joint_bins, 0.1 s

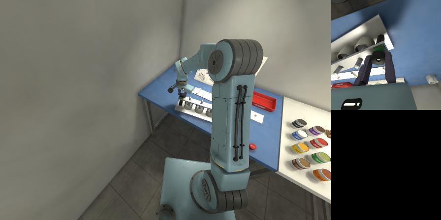R joints -12 33 9 96 -23 59 38, 563 165 120, 1 -1 -100, 49 87 0, 31. Torso joints 507. Camera 14 195 638, 61 8 -79, 13 -99 0

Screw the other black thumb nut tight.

121 129 116 127 136 129 163 2 128
